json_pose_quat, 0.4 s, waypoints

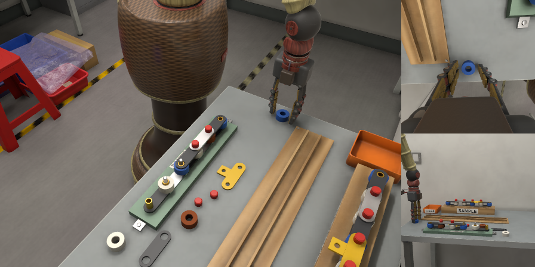R 470 -249 810, 0 0 -100, -98 19 0, 52. Base. Camera 531 -1027 1481, -27 64 -72, 93 37 -1
{"arm": {"position": [0.470, -0.249, 0.810], "rotation": [0.000, 0.637, -0.771, -0.002], "gripper": 0.052}, "base": [0.000, 0.000, 0.000]}

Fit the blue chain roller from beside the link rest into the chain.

{"arm": {"position": [0.470, -0.249, 0.806], "rotation": [-0.001, 0.635, -0.773, 0.000]}}
